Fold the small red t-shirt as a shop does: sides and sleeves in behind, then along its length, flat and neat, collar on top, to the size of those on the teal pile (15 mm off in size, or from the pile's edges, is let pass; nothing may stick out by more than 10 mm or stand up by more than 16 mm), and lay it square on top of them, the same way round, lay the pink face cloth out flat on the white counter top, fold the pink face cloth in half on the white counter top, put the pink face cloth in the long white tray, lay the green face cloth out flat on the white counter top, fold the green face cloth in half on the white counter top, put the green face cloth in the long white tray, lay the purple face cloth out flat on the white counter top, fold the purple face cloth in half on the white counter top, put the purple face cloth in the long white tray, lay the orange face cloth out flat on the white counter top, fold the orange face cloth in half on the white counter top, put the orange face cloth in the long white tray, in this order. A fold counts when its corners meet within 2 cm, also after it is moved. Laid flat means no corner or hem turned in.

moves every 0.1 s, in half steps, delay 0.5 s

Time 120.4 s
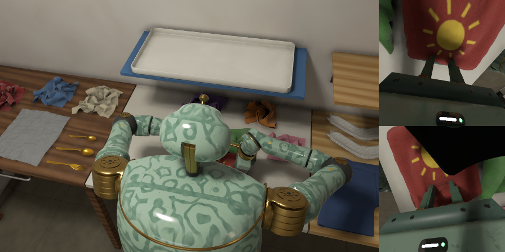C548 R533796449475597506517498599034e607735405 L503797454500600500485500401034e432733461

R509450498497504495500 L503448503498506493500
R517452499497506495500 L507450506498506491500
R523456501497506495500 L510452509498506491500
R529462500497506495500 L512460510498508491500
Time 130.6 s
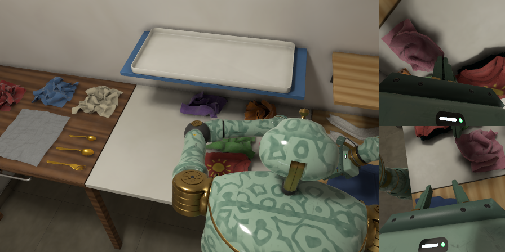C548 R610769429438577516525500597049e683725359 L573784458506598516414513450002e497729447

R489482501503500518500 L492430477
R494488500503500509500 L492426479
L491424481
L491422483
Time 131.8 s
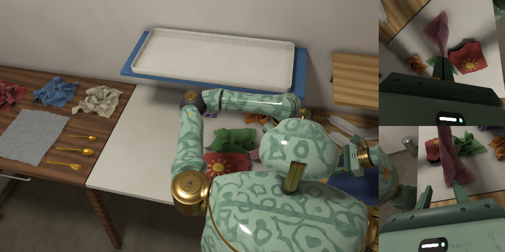C548 R608762430421558521525500597049e684726353 L568740446506598520414515451002e494694451

L484426497
L484430497
L484432497
L486436498
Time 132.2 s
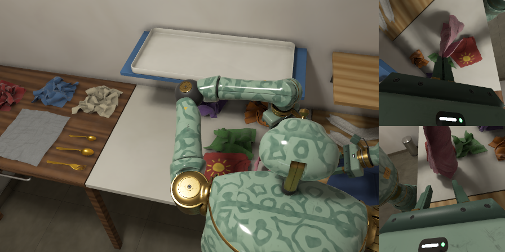C548 R608762430421558521525500597049e684726353 L565723445505598520414515451002e492681448

L488444498
L492466500
L496486499
L498498499
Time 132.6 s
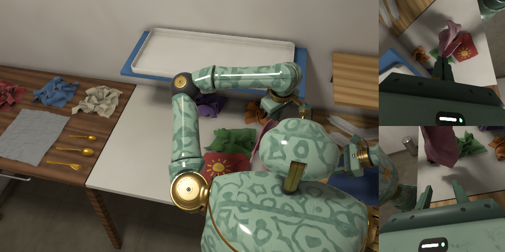C548 R608762430421558521525500597049e684726353 L562708444505598520414515451002e489672444

hold
hold
hold
hold
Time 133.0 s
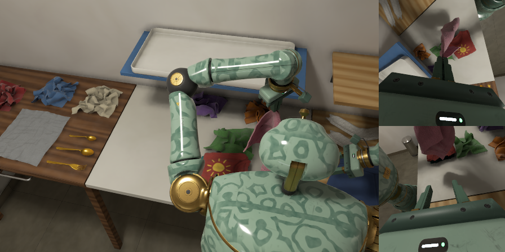C548 R608762429421558521525500597049e684726353 L560701444505598520414515451002e488666441

hold
hold
hold
hold
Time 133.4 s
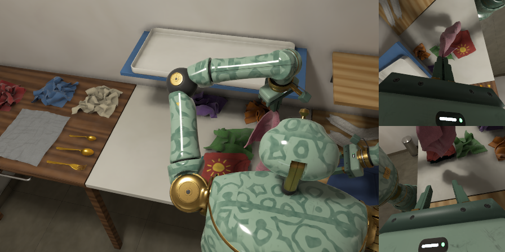C548 R608762430421558521525500597049e684726353 L560701444505598520414515450002e488666441

hold
hold
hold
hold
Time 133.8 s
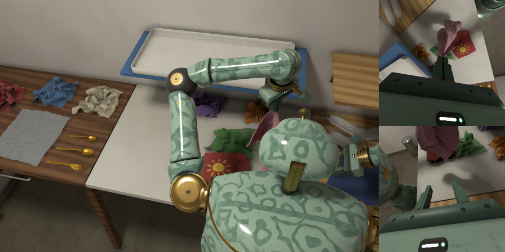C548 R608762430421558521525500597049e684726353 L560701444505598520414515450002e488666441

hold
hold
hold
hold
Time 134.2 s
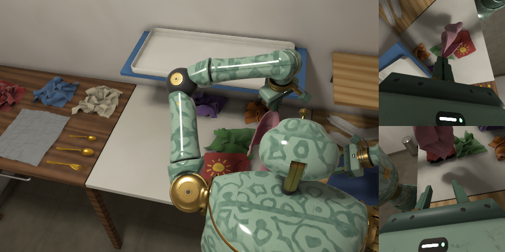C548 R608762430421558521525500597049e684726353 L560701444505598520414515450002e488666441

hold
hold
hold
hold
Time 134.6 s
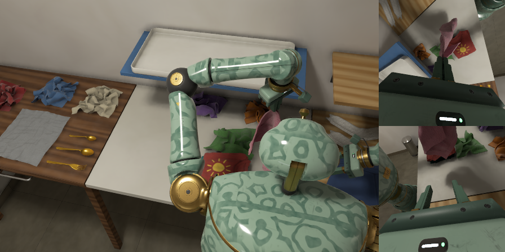C548 R608762430421558521525500597049e684726353 L560701444505598520414515451002e488666441

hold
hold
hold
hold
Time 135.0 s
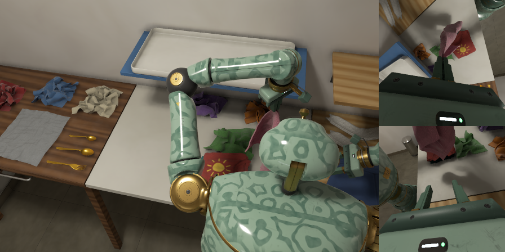C548 R608762430421558521525500597049e684726353 L560701444505598520414515451002e488666441

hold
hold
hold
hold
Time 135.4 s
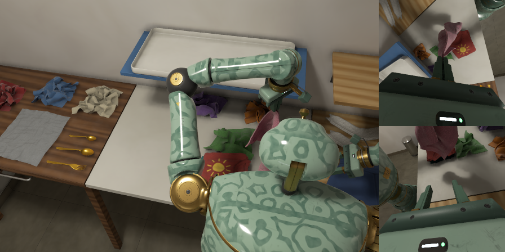C548 R608762430421558521525500597049e684726353 L560701444505598520414515451002e488666441

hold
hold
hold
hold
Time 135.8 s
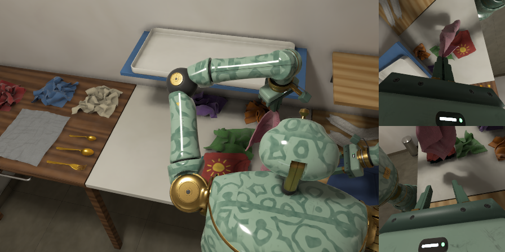C548 R608762430421558521525500597049e684726353 L560701444505598520414515451002e488666441

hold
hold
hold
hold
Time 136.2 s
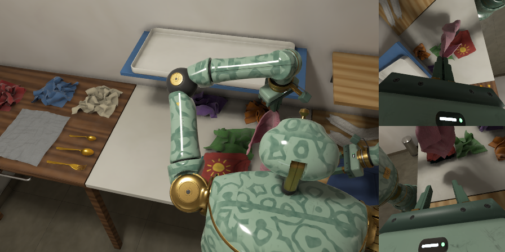C548 R608762430421558521525500597049e684726353 L560701444505598520414515451002e488666441

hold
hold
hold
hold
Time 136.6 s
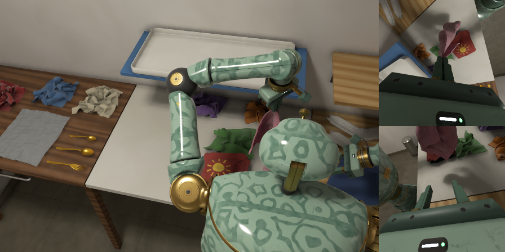C548 R608762430421558521525500597049e684726353 L560701444505598520414515451002e488666441

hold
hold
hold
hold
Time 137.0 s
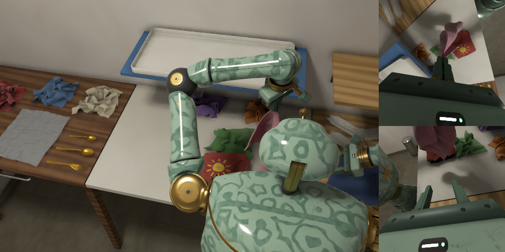C548 R608762430421558521525500597049e684726353 L560701444505598520414515451002e488666441

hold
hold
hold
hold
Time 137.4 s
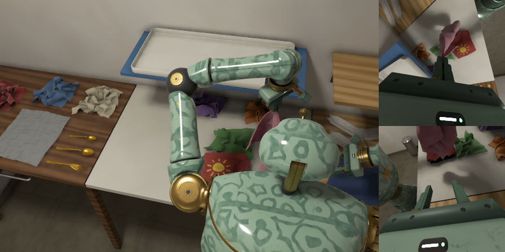C548 R608762430421558521525500597049e684726353 L560701444505598520414515451002e488666441

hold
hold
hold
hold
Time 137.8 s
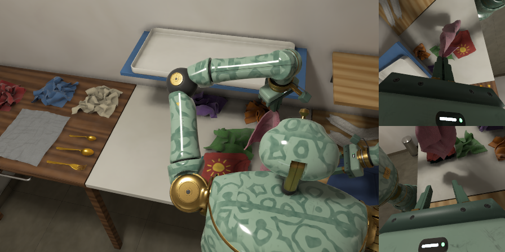C548 R608762430421558521525500597049e684726353 L560701444505598520414515451002e488666441

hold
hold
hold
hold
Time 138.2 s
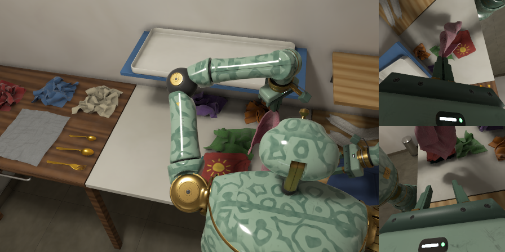C548 R608762430421558521525500597049e684726353 L560701444505598520414515451002e488666441

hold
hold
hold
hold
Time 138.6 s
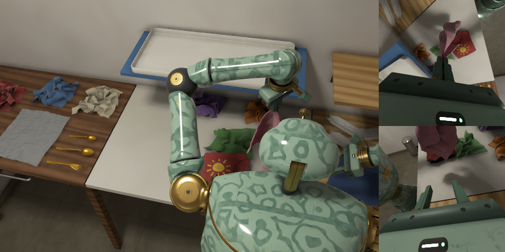C548 R608762430421558521525500597049e684726353 L560701444505598520414515451002e488666441

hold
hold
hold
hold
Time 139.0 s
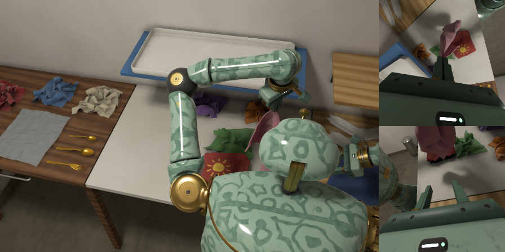C548 R608762430421558521525500597049e684726353 L560701444505598520414515451002e488666441

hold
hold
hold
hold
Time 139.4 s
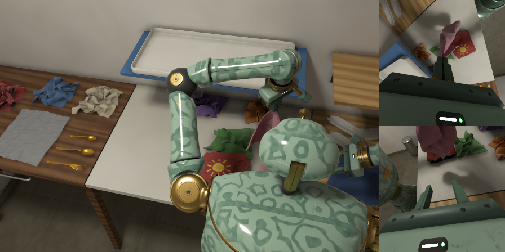C548 R608762430421558521525500597049e684726353 L560701444505598520414515451002e488666441

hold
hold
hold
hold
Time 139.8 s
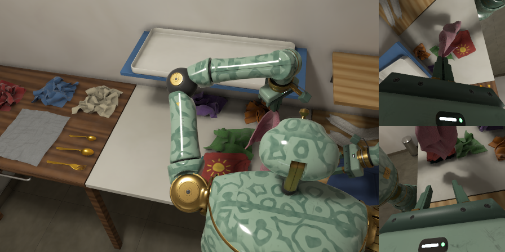C548 R608762430421558521525500597049e684726353 L560701444505598520414515451002e488666441

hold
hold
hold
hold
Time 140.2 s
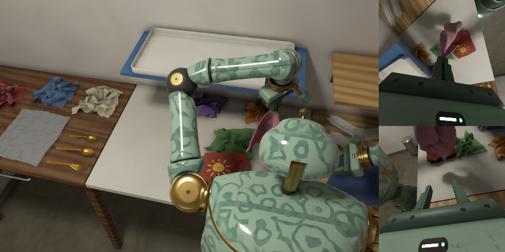C548 R608762430421558521525500597049e684726353 L560701444505598520414515451002e488666441

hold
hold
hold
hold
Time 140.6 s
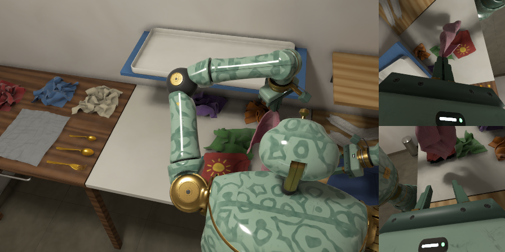C548 R608762430421558521525500597049e684726353 L560701444505598520414515451002e488666441

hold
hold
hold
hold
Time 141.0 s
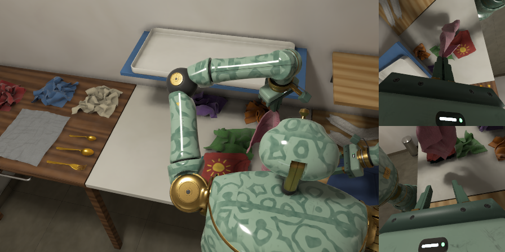C548 R608762430421558521525500597049e684726353 L560701444505598520414515451002e488666441

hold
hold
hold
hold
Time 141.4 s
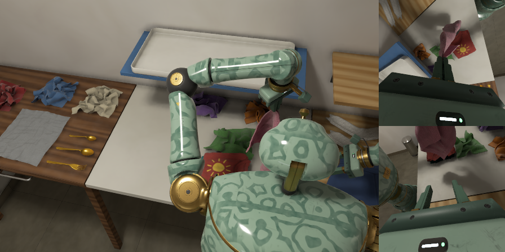C548 R608762430421558521525500597049e684726353 L560701444505598520414515451002e488666441

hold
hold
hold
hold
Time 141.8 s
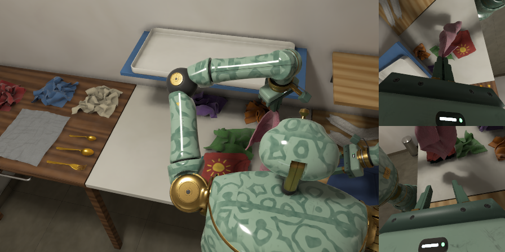C548 R608762430421558521525500597049e684726353 L560701444505598520414515451002e488666441

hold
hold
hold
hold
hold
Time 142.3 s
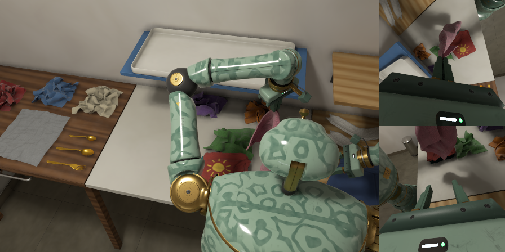C548 R608762430421558521525500597049e684726353 L560701444505598520414515450002e488666441

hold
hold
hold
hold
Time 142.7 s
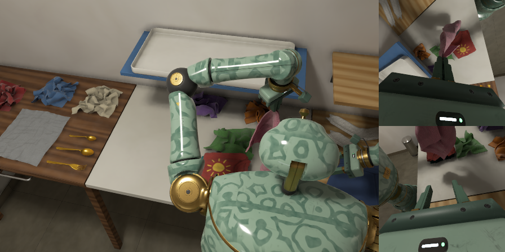C548 R608762430421558521525500597049e684726353 L560701444505598520414515451002e488666441

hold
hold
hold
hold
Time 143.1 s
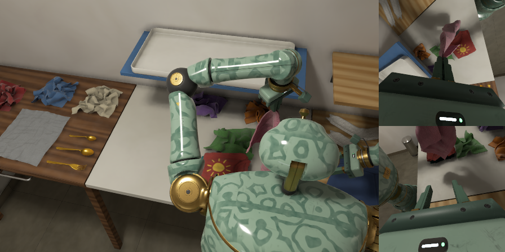C548 R608762430421558521525500597049e684726353 L560701444505598520414515451002e488666441

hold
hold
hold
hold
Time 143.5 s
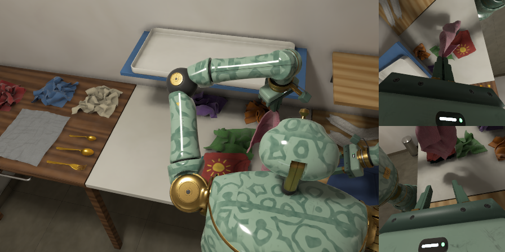C548 R608762430421558521525500597049e684726353 L560701444505598520414515451002e488666441

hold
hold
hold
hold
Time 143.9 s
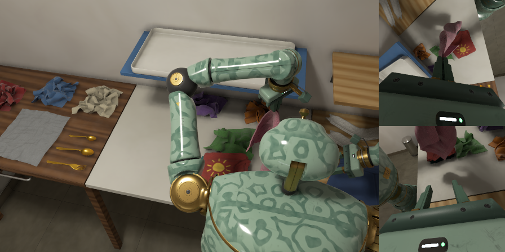C548 R608762430421558521525500597049e684726353 L560701444505598520414515451002e488666441

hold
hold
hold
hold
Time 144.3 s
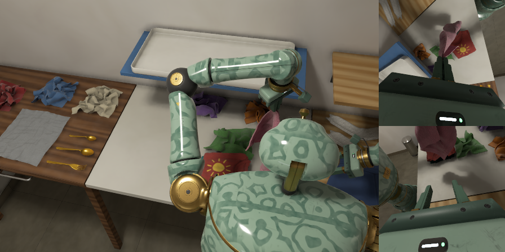C548 R608762430421558521525500597049e684726353 L560701444505598520414515451002e488666441

R490496499501496504500 L501498498500508500500
R481494501500492508500 L499498498500518500500
R475492501499488510500 L499500498500522500500
R472492502500486508500 L499500498500524500500
R470490503501486511500 L499500496502526501500
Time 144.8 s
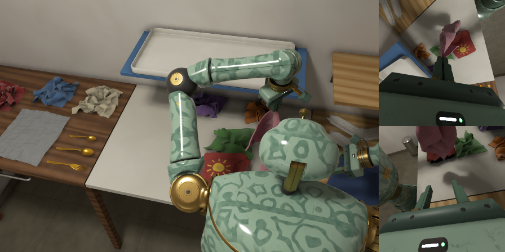C548 R608762430421558521525500597049e684726353 L560701444505598520414515451002e488666441

R468490503501486511497 L497498495502530501500
R466490502500486513500 L497500495500532500500
R463490504500484513500 L497500495500532500500
R463490504498482512500 L499500496500534500500e502530513
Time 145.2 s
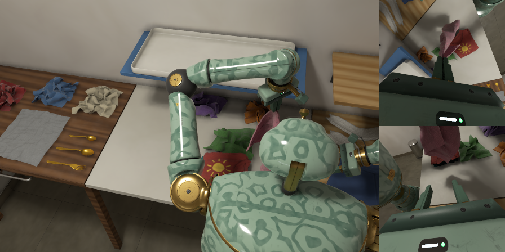C548 R603761430416553514518501598049e682729357 L560701444508598519408514463002e487669442

R461488503500482513500 L499498496500536500500
R461488503500484515500 L499500498500536500500e496518507
R463488504500484515500 L497500495500534500500
R464488502500482513500 L498498493500534500500
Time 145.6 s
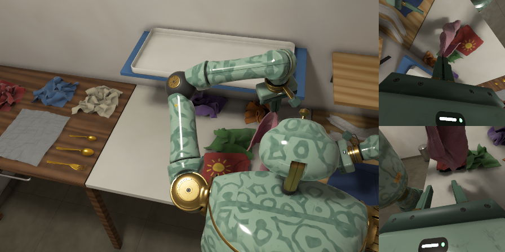C548 R596759431411545505507502600046e679733364 L560701443512598517402515485002e486673444

R464490502500484513500 L497498495500534500500e497510503
R465490504500484513500 L499500496502532501500
R466490502498486512500 L499500496502530501500e494502500
R468490501499486510500 L499500496500528500500
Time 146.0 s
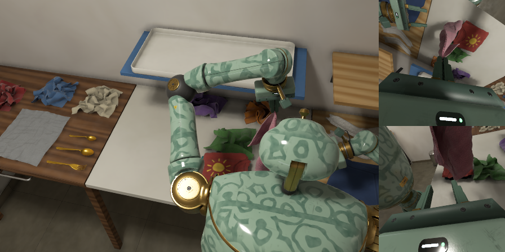C548 R588756432407536494494503600046e675737372 L559701442516598513402515510002e486677446

R472492502501488511500 L497498495500526500500
R476492503502488509500 L497498495500522500500
R479494502500490506500 L499500498500520500500
R485494500499494504500
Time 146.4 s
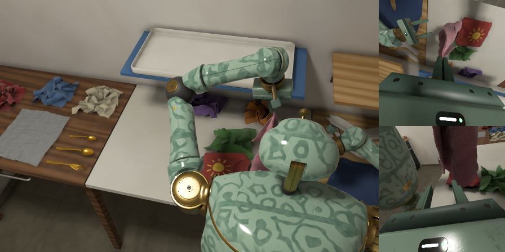C548 R581755432405528483482502598046e669741379 L559701442518598510407514533002e485679447

hold
R501498498
hold
L501498498500502500500
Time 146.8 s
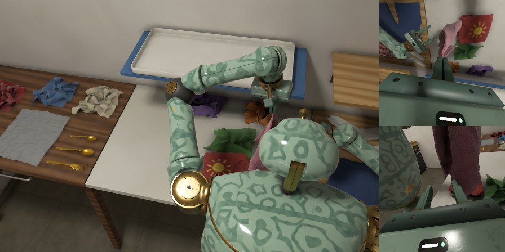C548 R576753433406522474474500596046e664742384 L559701441520598506413515548002e485681447

hold
hold
hold
hold
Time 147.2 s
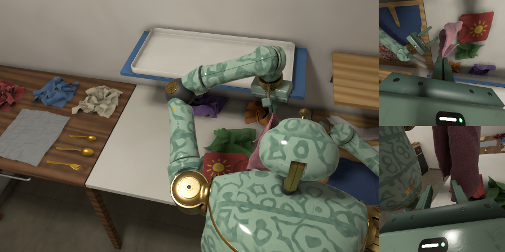C548 R575753433406521474473500596046e664743385 L559701441520598506414515549002e485682447

hold
hold
hold
hold
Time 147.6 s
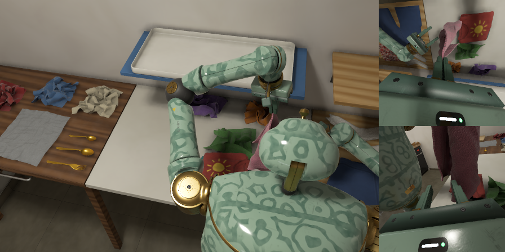C548 R575753433406521474473500596046e664743385 L559701441520598505415515550002e485682447

hold
hold
hold
hold
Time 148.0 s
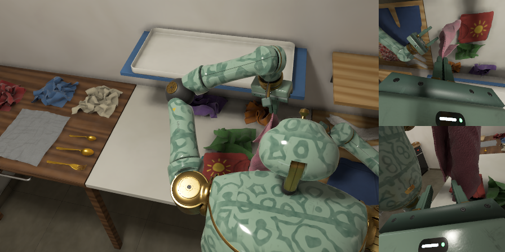C548 R575753433406521474473500596046e664743385 L559701441520598505415515550002e485682447

hold
hold
hold
hold
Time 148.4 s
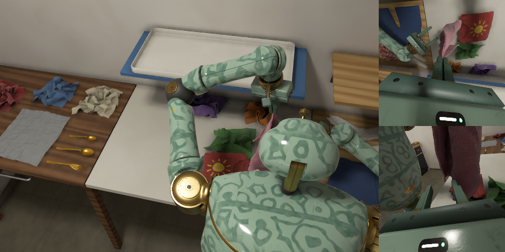C548 R575753433406521474473500596046e664743385 L559701441520598505415515550002e485682447

hold
hold
hold
R489502497500500500492
